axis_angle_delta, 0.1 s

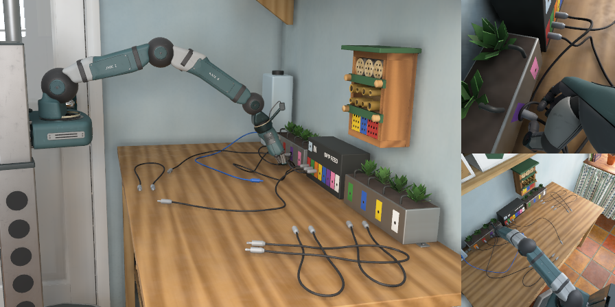R 800 -180 30, 65 42 -64, -16 -75 -64, 12, tips 17 27 107, 18 64 108, 7 44 74. Base. Camera -166 -1844 479, 40 89 -22, 91 -41 2

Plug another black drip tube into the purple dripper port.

position: 0.0 0.0 0.0; rotation: 0.89 -0.19 0.42 0.2; gripper: 0.8; thumb: 0.0 0.3 0.0; index: 0.0 -0.1 0.0; middle: 0.0 0.0 0.0
base: 0.0 0.0 0.0
